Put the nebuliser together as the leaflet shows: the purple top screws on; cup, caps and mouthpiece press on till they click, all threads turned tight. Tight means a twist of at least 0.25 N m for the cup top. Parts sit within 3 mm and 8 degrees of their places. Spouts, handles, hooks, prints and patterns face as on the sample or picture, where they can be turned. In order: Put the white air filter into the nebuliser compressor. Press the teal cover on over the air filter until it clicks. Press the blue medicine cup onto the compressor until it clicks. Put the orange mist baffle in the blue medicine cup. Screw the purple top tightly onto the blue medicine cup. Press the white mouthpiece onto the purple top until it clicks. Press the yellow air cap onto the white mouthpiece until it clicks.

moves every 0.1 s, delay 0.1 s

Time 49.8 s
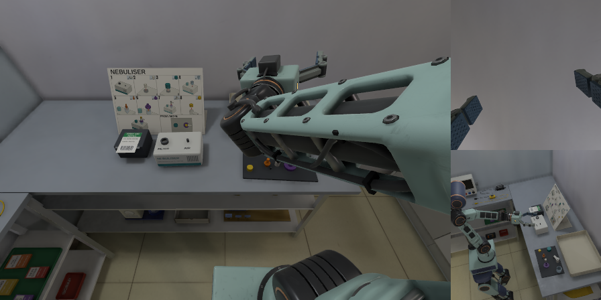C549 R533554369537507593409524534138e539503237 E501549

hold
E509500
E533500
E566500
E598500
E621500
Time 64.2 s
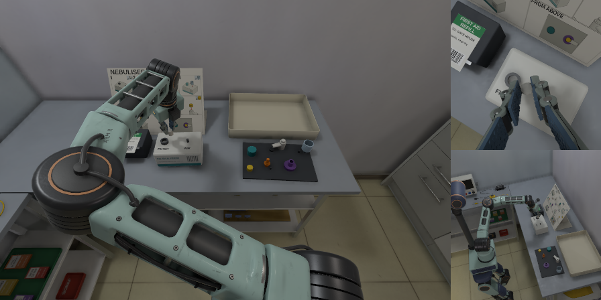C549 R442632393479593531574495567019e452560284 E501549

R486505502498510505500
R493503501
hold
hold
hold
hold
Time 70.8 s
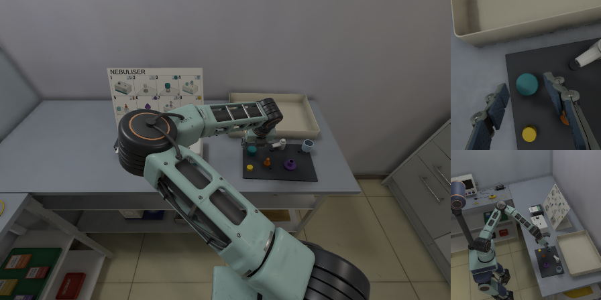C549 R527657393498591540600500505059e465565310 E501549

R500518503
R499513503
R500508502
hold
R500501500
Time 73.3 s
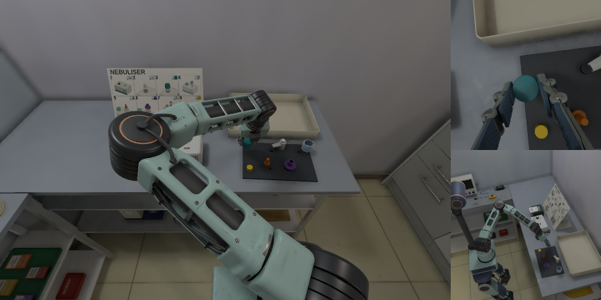C549 R518649394497592539599499511038e462564307 E501549

R442476500498489499500e488491473
R440480500498488500500e490493476
R438483499498488500500e491495478
R437485499498488500500e493497481
R437487500498488500500e494499485
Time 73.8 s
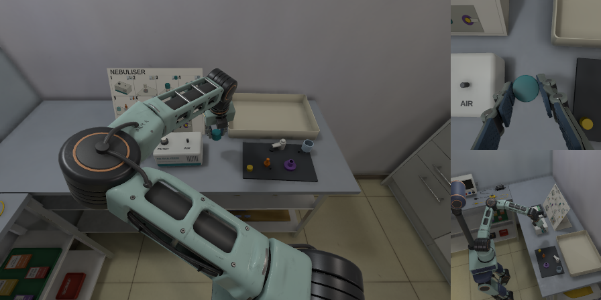C549 R485637393491594534595498531038e456559292 E501549

R437490500498488501500e495501489
R437492500499488501500e496502492
R438495499499489501500e496505494
R441497499499491501500
R450501500500493501500
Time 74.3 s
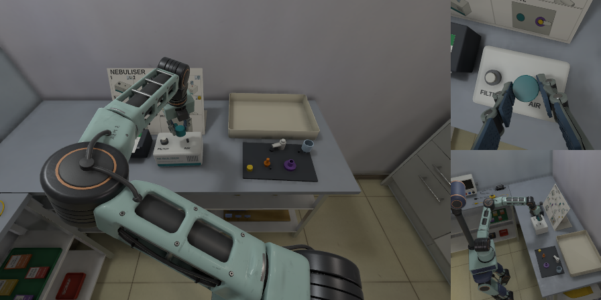C549 R451632393485595528586499551038e453560286 E501549

R461505500500495501500
R476507500500497501500
R489508500
R496505500500499501500
hold
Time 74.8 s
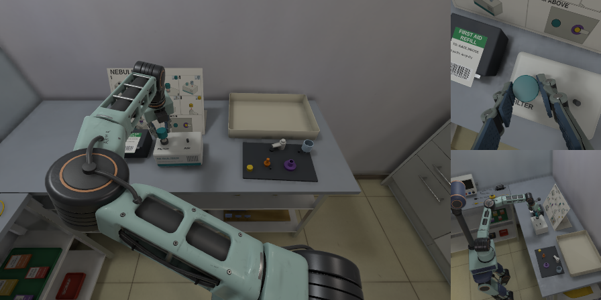C549 R436635393483595527583499556038e452564287 E501549

hold
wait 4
R500501500
R500503500
R500505500
R500505500
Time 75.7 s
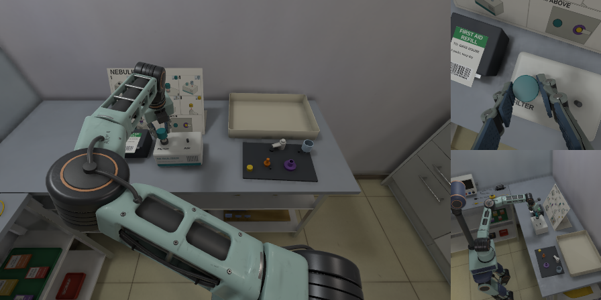C549 R435636393482595527582500557038e452564287 E501549

R500504500501500500500
R500504500
R500505500
R500505500
R500504500
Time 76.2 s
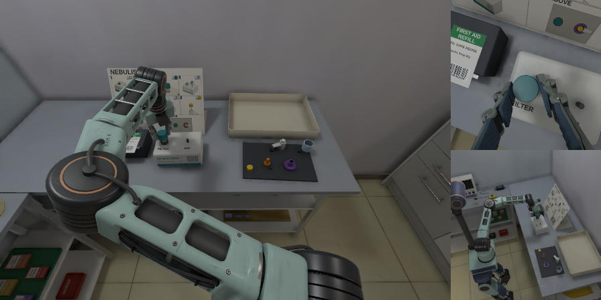C549 R435638393482594528582499557038e451565286 E501549

R499504500
R500505500
R500505500
R500503499
R501501498
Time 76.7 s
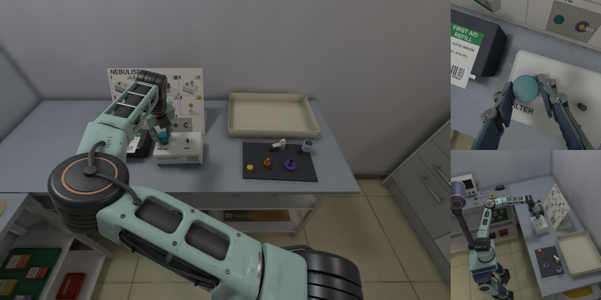C549 R435641393482594528582499557038e451566287 E501549

R502500497501500500500
R502501497502500501500
R501501498503500502500
R502501498503500502500
R501501499503500502500
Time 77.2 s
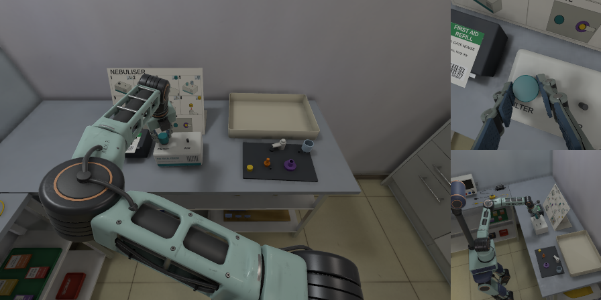C549 R436641392480593530582499557038e450565283 E501549

R501502500
R501503500501500500500
R500504501
R500504501
R500504500e499504501
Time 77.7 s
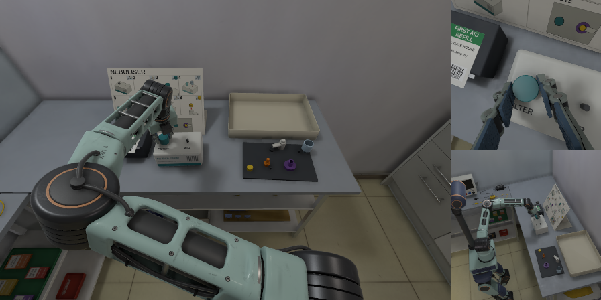C549 R436643392478591534582499557038e450565281 E501549

R500503500e499504501
Re499503500
hold
hold
R500504500
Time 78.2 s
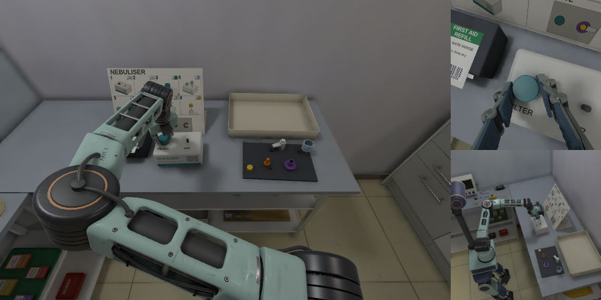C549 R436644392478591534582499557038e449567282 E501549

R501507500
R501510500
R501513500
R501516499
R501518499
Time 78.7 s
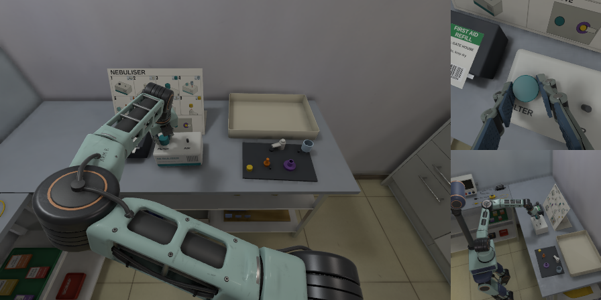C548 R435644392477591535582499557038e449567282 E501549

hold
hold
R501512500
R501506501
R501503501
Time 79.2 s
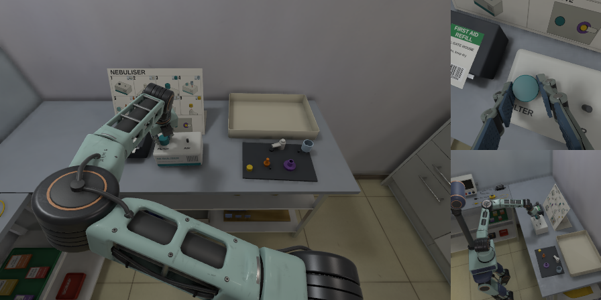C549 R436644392477591535582499557038e449567282 E501549

R501500501
R501499501
hold
hold
R501499501500500500517
hold
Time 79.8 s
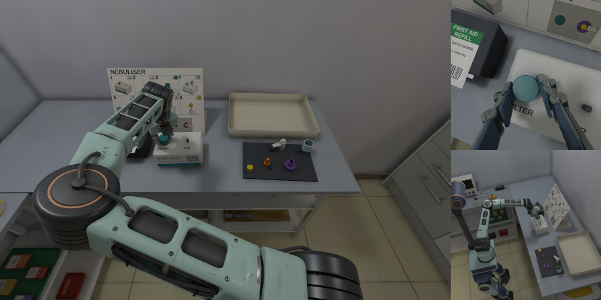C549 R436644392477591534582499557038e449566282 E501549

hold
hold
hold
hold
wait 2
R500495500
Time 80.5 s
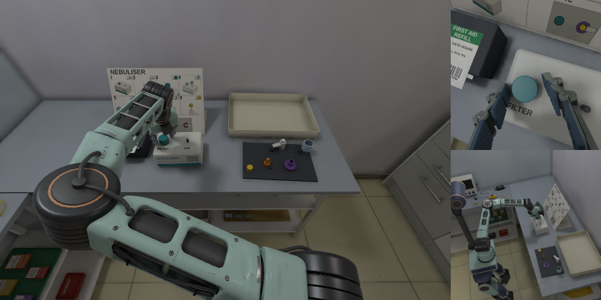C549 R436644392477591534582499557055e449566282 E501549

R500489499
R504479499500502500500
R511472500499503500507e503489498
R530474500499505500500e504488500
R549482501499507499500
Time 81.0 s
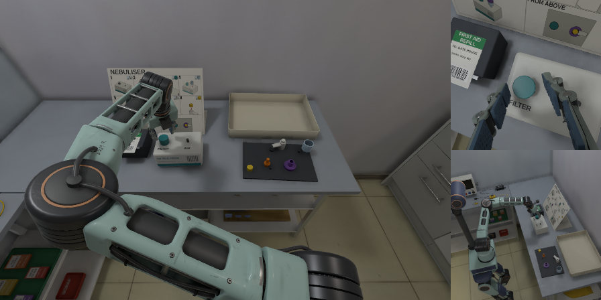C549 R438635392478591534584499555055e450562281 E501549

R559489501499509499500
R562495500498511500500
R562499501498511500500e507494512
R563501501499512499500e506498514
R564503501499513499500e507499517
